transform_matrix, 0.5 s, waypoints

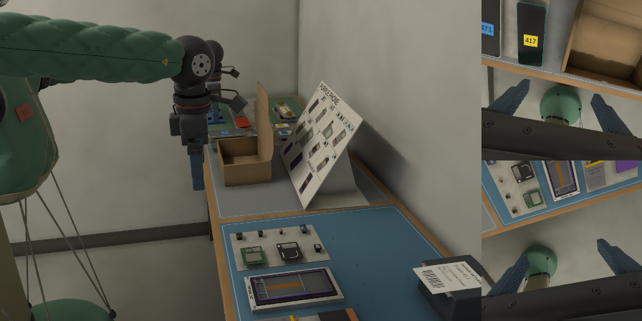R 650 -492 290, 0 0 -100, 0 -100 0, 110. L 686 205 173, -1 0 -100, 9 -100 0, 100. Base. Camera 687 -1261 650, 5 91 -41, 100 -8 -4
right matrix: 1.000 0.001 -0.001 0.650 0.001 -1.000 0.003 -0.492 -0.001 -0.003 -1.000 0.290; gripper: 0.110
left matrix: 0.996 0.087 -0.006 0.686 0.087 -0.996 0.004 0.205 -0.005 -0.004 -1.000 0.173; gripper: 0.100
base: 0.000 0.000 0.000

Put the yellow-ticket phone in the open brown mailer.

right matrix: 1.000 0.001 -0.001 0.650 0.001 -1.000 0.002 -0.491 -0.001 -0.002 -1.000 0.290
left matrix: 0.985 0.172 0.004 0.735 0.172 -0.985 0.003 0.309 0.004 -0.002 -1.000 0.091; gripper: 0.090
base: 0.000 0.000 0.001
